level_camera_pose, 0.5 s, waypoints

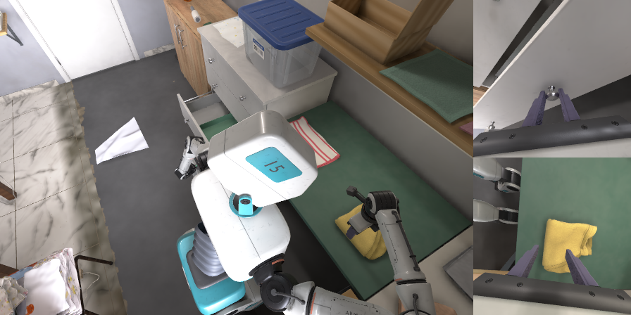R 404 926 334, 11 99 6, 87 -13 47, 70. L -234 1374 972, 50 52 69, 39 58 -71, 34. Base. Camera 1452, -3 81 58, 100 4 0
R601732334511599506587487547070 L441843493550552569539558429034 B500500500

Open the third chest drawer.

R601731334 L435843489550553569539558428024
